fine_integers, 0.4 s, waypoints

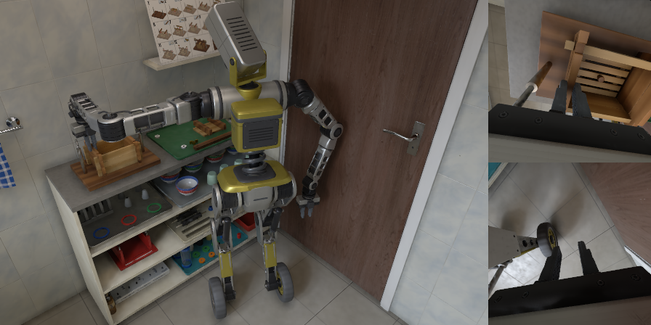R 81 -330 465, 0 0 -100, 0 -100 0, 30. L 214 629 955, 1 0 -100, 42 -91 0, 11. Base. Camera -1228 371 1743, 81 -23 -55, -27 -96 0
8105,-33040,46539,31415,-7,33,3012,21429,62890,95539,30643,6797,74,1091,0,0,0

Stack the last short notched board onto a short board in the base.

8099,-33023,46561,31408,-7,30,3012,21277,62902,95061,30646,6788,35,2191,-4,-8,0
